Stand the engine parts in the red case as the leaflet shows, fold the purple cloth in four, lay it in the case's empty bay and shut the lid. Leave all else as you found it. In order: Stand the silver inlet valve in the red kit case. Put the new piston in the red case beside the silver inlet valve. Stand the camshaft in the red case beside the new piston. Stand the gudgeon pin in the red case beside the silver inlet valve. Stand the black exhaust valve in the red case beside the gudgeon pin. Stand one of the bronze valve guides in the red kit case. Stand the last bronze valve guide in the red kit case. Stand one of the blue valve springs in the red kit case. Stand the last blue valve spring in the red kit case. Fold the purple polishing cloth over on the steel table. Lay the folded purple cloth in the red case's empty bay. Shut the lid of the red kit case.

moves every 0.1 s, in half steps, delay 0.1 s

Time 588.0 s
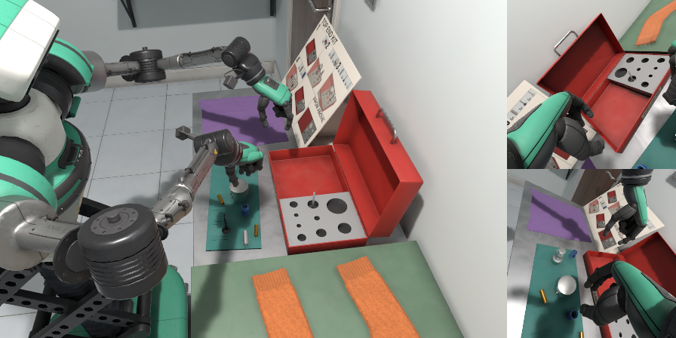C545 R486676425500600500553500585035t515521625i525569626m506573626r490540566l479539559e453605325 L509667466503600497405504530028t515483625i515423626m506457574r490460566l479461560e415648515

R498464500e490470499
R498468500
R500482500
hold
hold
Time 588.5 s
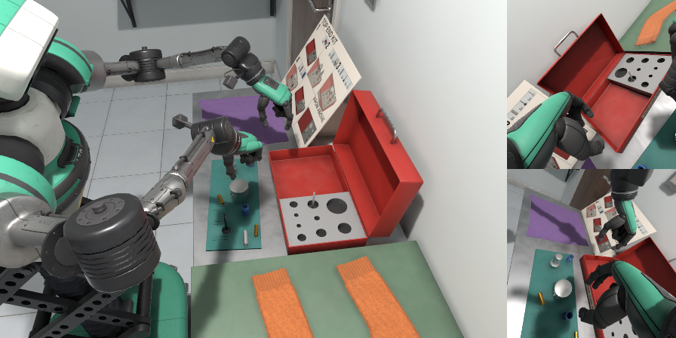C545 R486669425500600501553500585042t515518625i524575626m507575626r490540566l479539559e452600325 L509667466503600497405504530028t515483625i515423626m506457574r490460566l479461560e415648515

R500498500
hold
R501498494500504500500
R504500484500508504500
R508500471501514506500
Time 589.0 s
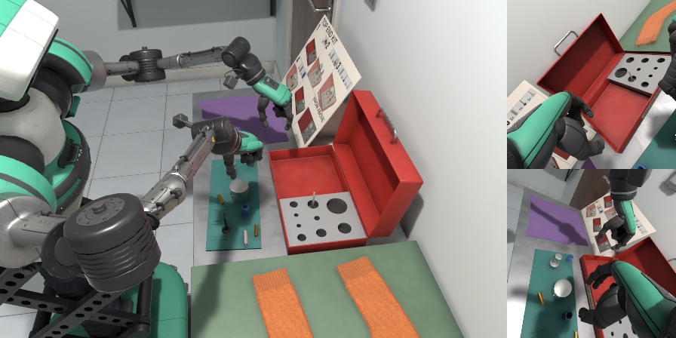C545 R486668424500600501554500584042t515518625i524575626m507575626r490540566l479539559e451600325 L509667466503600497405504530028t515483625i515423626m506457574r490460566l479461560e415648515

R513500459503522510500e485488476
R514500447503528512500e479484469
R515498437504534517500e474484463
R515496427506540519500e469484458
R514496419509548523500e462488449
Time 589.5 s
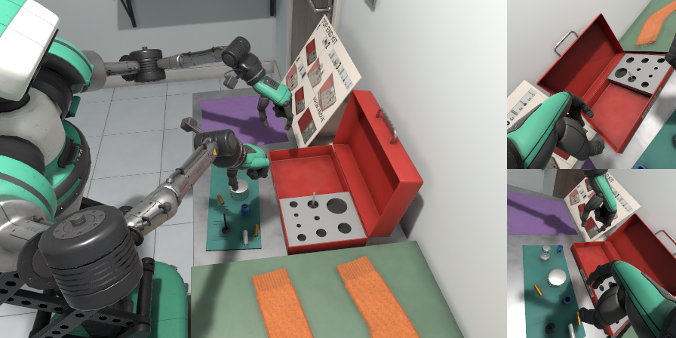C545 R489668413490599505571504570042t515518625i524575626m507575626r490540566l479539559e447597317 L509667466503600497405504530028t515483625i515423626m506457574r490460566l479461560e415648515

R510496413513554526500e454490444
R505496408517558530500e449494442
R499494409522564533500e441498439
R492492414528568536500e435506438
R483494421533572540500e429516437
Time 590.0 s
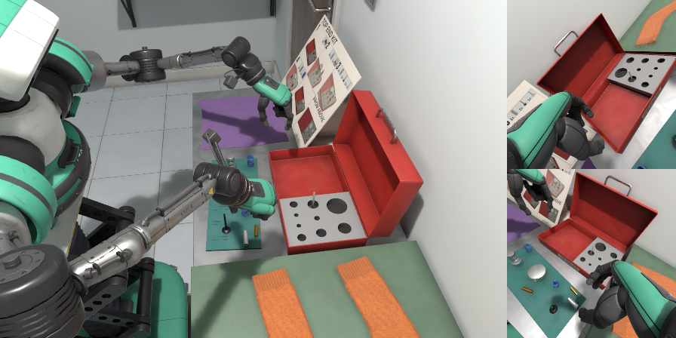C545 R490667390473592530594518528043t515518625i524575626m507575626r490540566l479539559e433595301 L509667466503600496405504530028t515483625i515423626m506457574r490460566l479461560e415648515

R476496431539574545500e426526441
R470496444544572550500e426540445
R464496464552572555500e426554449
R460496481558566557500e427570455 L500498500
R465494492554554551500e433580468
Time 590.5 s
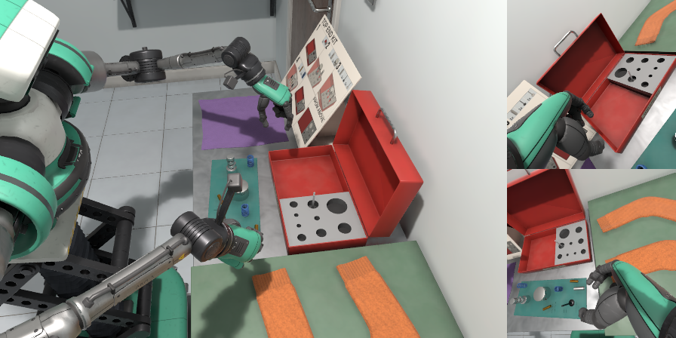C545 R483665375478556580579558481043t515518625i524575626m507575626r490540566l479539559e413605285 L509667466503600496405504530028t515483625i515423626m506457574r490460566l479461560e415648515

R474494497546536540500e448586478
R483496504535518524500e461588491
R500502504520500500500e476588499
R518508502505484476500e497588510
R523510507497474461500e510580517
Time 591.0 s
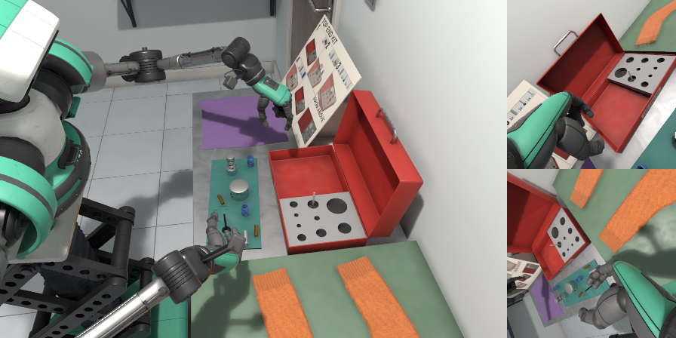C545 R478663376492517598553584489043t515518625i524575626m507575626r490540566l479539559e400628280 L509667466503600497405504530028t515483625i515423626m506457574r490460566l479461560e415648515

R522518519493470459500
R522514535491466457500
R520512553489462456500e548564538
R514510566487460456500e557552543
R511506576485458456500e563542548
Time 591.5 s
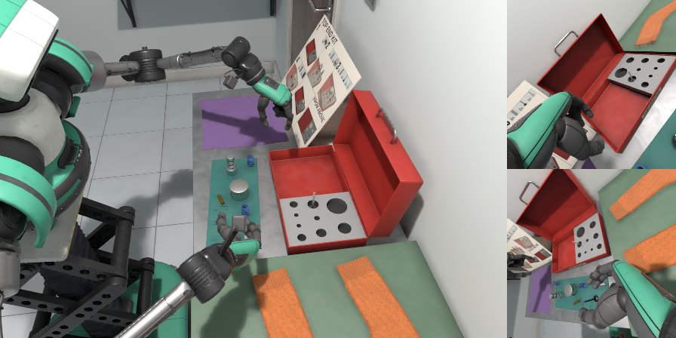C545 R483667384471530591582557507043t515518625i524575626m507575626r490540566l479539559e408649288 L509667466503600497405504530028t515483625i515423626m506457574r490460566l479461560e415648515

R506502583483456456500e568532552
R504500587481456453500e572520557
R500498587481456453500e572510557
R498494584479454453500e572498559
R496492582477456453500e569488561
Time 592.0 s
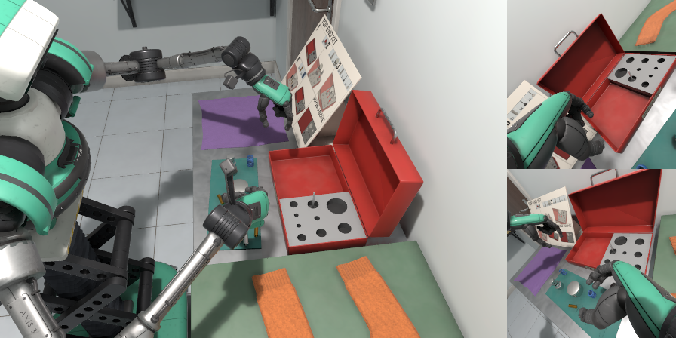C545 R484669406455559567589523539043t515518625i524575626m507575626r490540566l479539559e427657303 L509667466503600497405504530028t515483625i515423626m506457574r490460566l479461560e415648515

R495490576475458455500e565480560
R492492570475458457500e560474557
R493492562475460457500e554470553
R496492554477464459500e546468550
R497492546478468463500e539466547
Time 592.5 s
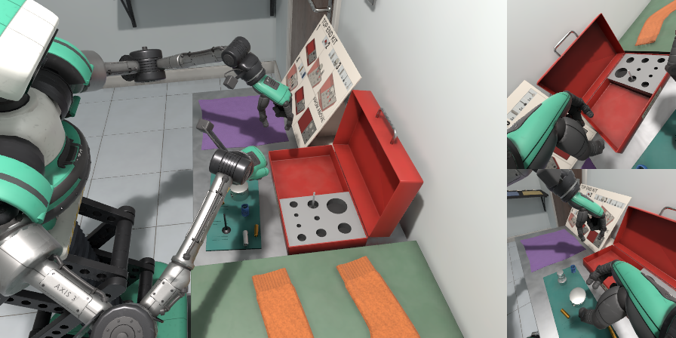C545 R483668425466588533571501571043t515518625i524575626m507575626r490540566l479539559e444651319 L509667466503600497405504530028t515483625i515423626m506457574r490460566l479461560e415648515

R497490540478472465500e533464542
R498492534480474467500e528466538
R499492526483478474500e523470531
R502492520484482478500e517474526
R500494516488486482500e514480522
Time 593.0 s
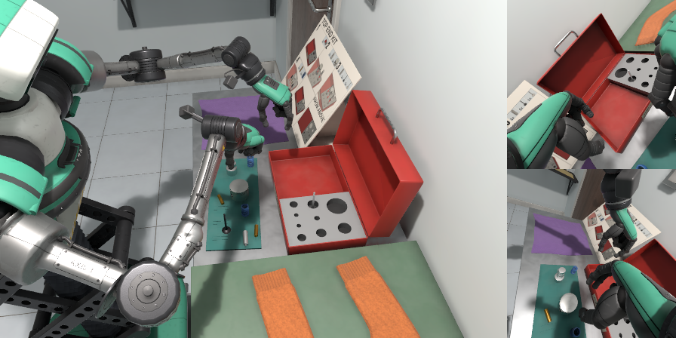C545 R483667434490599508549498587043t515518625i524575626m507575626r490540566l479539559e453642330 L509667466503600497405504530028t515483625i515423626m506457574r490460566l479461560e415648515

R501496512491490487500e508484515
R499498506495492491500
R500496502496496496500
hold
hold
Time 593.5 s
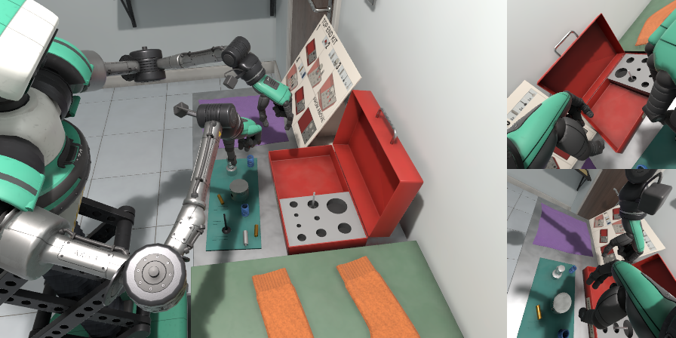C545 R484666437501600499541500591043t515518625i524575626m507575626r490540566l479539559e455638334 L509667466503600497405504530028t515483625i515423626m506457574r490460566l479461560e415648515

R500500500
hold
R498518502t500496500i500504500m500504500 L489494521502502500500
R496550504t500491500i500510500m500510500 L471486557504506500500
R495574505t500486500i500515500m500515500 L460478586504508502500
R493578505t500488500 L457476594504510502500
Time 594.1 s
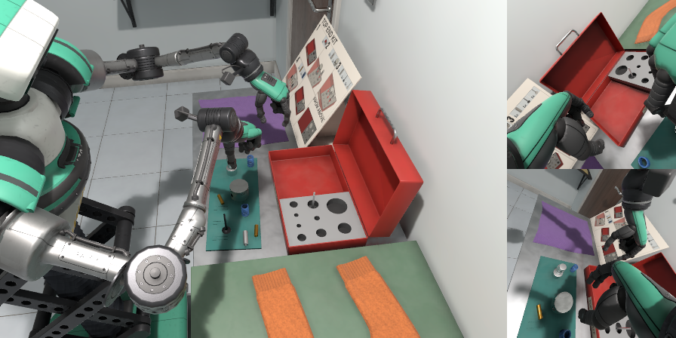C545 R484671437500600499541500591050t515515625i524579626m507579626r490540566l479539559e454641334 L506666472503600498405503532028t515483625i515423626m506457574r490460566l479461560e412646518

R493576505502498500500 L457476592504510502500
R496572503 L457478590503510504500
R496554502 L468482569
R498524500 L484490532502504502500
R500506500
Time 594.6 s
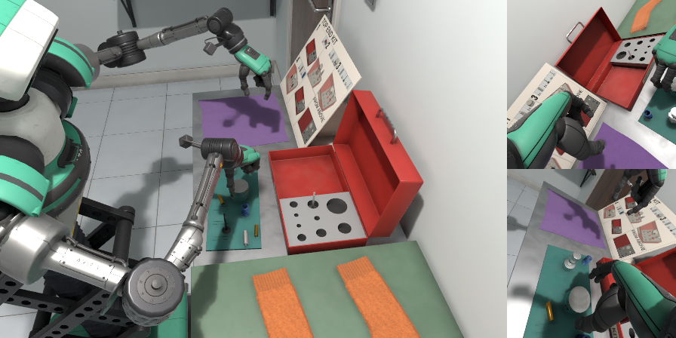C545 R482690438500600500540500592073t515503625i524591626m507591626r490540566l479539559e451650334 L495660495501600501408500540028t515483625i515423626m506457574r490460566l479461560e398640528

L500500498500500500500
hold
hold
R496514502t500503500i500497500m500495500
R496530502
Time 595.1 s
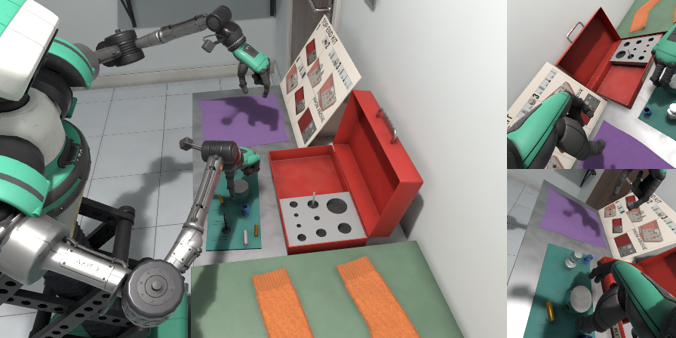C545 R482691438500600500540500592073t515502625i524591626m507591626r490540566l479539559e451650334 L495660496500600501409500540028t515483625i515423626m506457574r490460566l479461560e397640528

R498532502 L500500500
R500524500500498498500t500503500i500497500m500495500e500502500
R498514500t500503500i500497500m500495500
Rt500503500i500497500m500495500
Rt500503500i500496500m500495500
